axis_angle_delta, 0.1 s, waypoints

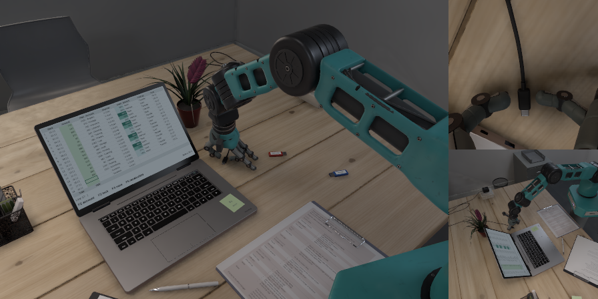R 631 201 3, 14 -8 -99, -54 -84 0, 23, tips 0 -20 108, 19 82 112, 0 18 109, -19 85 109. Camera -127 442 676, 74 -23 -63, -29 -96 1

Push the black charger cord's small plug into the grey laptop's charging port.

position: -0.1 0.0 -0.1; rotation: 0.23 0.59 -0.77 0.2; gripper: 2.4; thumb: 0.0 0.0 0.0; index: 0.0 0.4 -0.4; middle: 0.0 0.0 0.0; ring: 0.0 0.1 0.0
